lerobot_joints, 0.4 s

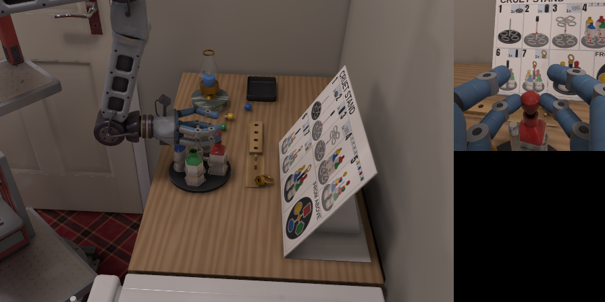R joints -50 75 124 2 -103 90, 529 450 157, 66 75 -9, 75 -66 1, 36, tips 18 -26 146, 18 26 147, -18 18 150, -18 -16 150. Torso joints 594. Base. Camera 1194 -200 827, -54 56 -62, 72 69 0
{"j1.pos": -50.4, "j2.pos": 74.6, "j3.pos": 123.6, "j4.pos": 1.6, "j5.pos": -103.2, "j6.pos": 90.0, "grip.pos": 29, "thumb_x.pos": 18.4, "thumb_y.pos": -26.1, "thumb_z.pos": 146.4, "index_x.pos": 18.4, "index_y.pos": 26.1, "index_z.pos": 146.5, "middle_x.pos": -18.4, "middle_y.pos": 17.8, "middle_z.pos": 150.4, "ring_x.pos": -18.4, "ring_y.pos": -15.8, "ring_z.pos": 149.9, "t1.pos": 594.5, "forward.pos": 0.0, "left.pos": 0.0, "turn_left.pos": 0.0}

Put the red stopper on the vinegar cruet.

{"j1.pos": -50.4, "j2.pos": 75.4, "j3.pos": 123.0, "j4.pos": 1.6, "j5.pos": -103.5, "j6.pos": 90.0, "grip.pos": 29, "thumb_x.pos": 18.4, "thumb_y.pos": -25.5, "thumb_z.pos": 146.7, "index_x.pos": 18.4, "index_y.pos": 26.0, "index_z.pos": 146.6, "middle_x.pos": -18.4, "middle_y.pos": 0.4, "middle_z.pos": 144.7, "ring_x.pos": -18.4, "ring_y.pos": 1.8, "ring_z.pos": 143.7, "t1.pos": 594.6, "forward.pos": 0.0, "left.pos": 0.0, "turn_left.pos": 0.0}
